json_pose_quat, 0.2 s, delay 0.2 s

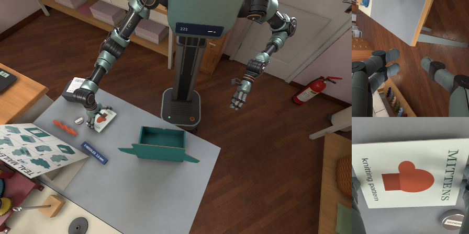R 465 -521 22, 0 0 -100, 87 -50 0, 126, tips 0 -81 142, 12 80 143, -12 80 144. L 396 239 166, 72 -34 -60, -64 0 -77, 30, tips 0 24 146, 12 -23 147, -12 -23 147. Base. Camera 858 -109 914, -44 4 -90, -5 100 7
{"right": {"position": [0.465, -0.521, 0.022], "rotation": [0.000, -0.865, -0.502, 0.002], "gripper": 0.126, "thumb": [0.000, -0.081, 0.142], "index": [0.012, 0.080, 0.143], "middle": [-0.012, 0.080, 0.144]}, "left": {"position": [0.396, 0.239, 0.166], "rotation": [0.183, -0.579, 0.683, -0.406], "gripper": 0.030, "thumb": [0.000, 0.024, 0.146], "index": [0.012, -0.023, 0.147], "middle": [-0.012, -0.023, 0.147]}, "base": [0.000, 0.000, 0.000]}

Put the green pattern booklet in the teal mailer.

{"right": {"position": [0.465, -0.521, 0.110], "thumb": [0.000, -0.069, 0.147], "index": [0.012, 0.070, 0.147], "middle": [-0.012, 0.069, 0.148]}, "left": {"position": [0.396, 0.239, 0.167], "rotation": [0.184, -0.579, 0.683, -0.406]}}
